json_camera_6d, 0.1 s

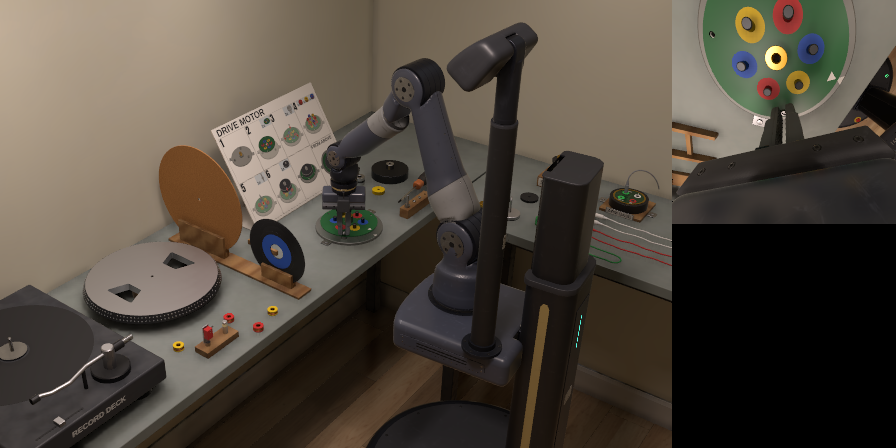R 21 15 2361, 1 86 51, 100 1 -3, 8. Base. Camera 1261, 0 -86 -51
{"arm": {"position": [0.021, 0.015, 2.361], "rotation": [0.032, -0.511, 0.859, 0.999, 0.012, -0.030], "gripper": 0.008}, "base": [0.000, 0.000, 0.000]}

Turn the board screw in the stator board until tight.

{"arm": {"position": [0.021, 0.014, 2.360], "rotation": [0.483, -0.449, 0.752, 0.876, 0.243, -0.417], "gripper": 0.000}, "base": [0.000, 0.000, 0.000]}
